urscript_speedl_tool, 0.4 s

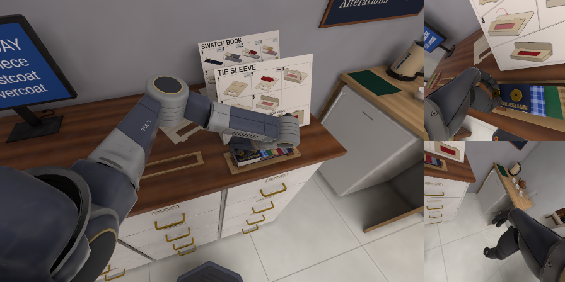R 499 369 -36, 0 100 0, 51 0 86, 63, tips 15 8 124, 24 85 125, 6 86 125, -10 40 66, -21 39 60. L 107 548 399, 0 100 0, 76 1 -65, 17, tips 16 -32 124, 23 -65 125, 5 -64 124, -9 -40 61, -21 -40 55. Base. Head 21 50. Camera 608, 0 77 64, 100 0 0

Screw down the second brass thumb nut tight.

speedl(in_tool([0.001, -0.001, -0.001, 0.00, 0.00, 0.00]), a=5) # right
rq_move(89) # right
set_thumb([0.000, 0.000, 0.000]) # right
set_index([0.000, 0.000, 0.000]) # right
set_middle([0.000, 0.000, 0.000]) # right
set_ring([0.000, 0.000, 0.000]) # right
set_little([0.000, 0.000, 0.000]) # right
speedl(in_tool([-0.001, -0.001, 0.001, 0.00, 0.00, 2.07]), a=5) # left
rq_move(248) # left
set_thumb([-0.002, 0.005, 0.005]) # left
set_index([0.002, -0.004, 0.002]) # left
set_middle([0.002, -0.002, 0.002]) # left
set_ring([-0.002, -0.002, -0.007]) # left
set_little([-0.001, -0.003, -0.006]) # left
set_base([0.000, 0.000, 0.000])
set_head([0.00, 0.00])
